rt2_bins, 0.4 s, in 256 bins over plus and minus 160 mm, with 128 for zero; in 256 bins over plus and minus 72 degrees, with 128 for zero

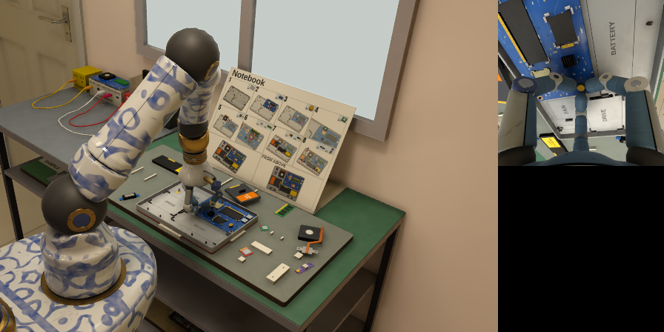R 457 64 35, 5 -6 -100, -72 69 -7, 15, tips 0 -16 133, 13 8 132, -14 8 132. Base. Camera -360 -677 812, 70 50 -50, 61 -79 7

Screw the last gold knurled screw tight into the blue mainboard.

0 128 128 126 127 134 210 227 128 128 128 128 128 128 128 128 128 128 128 128
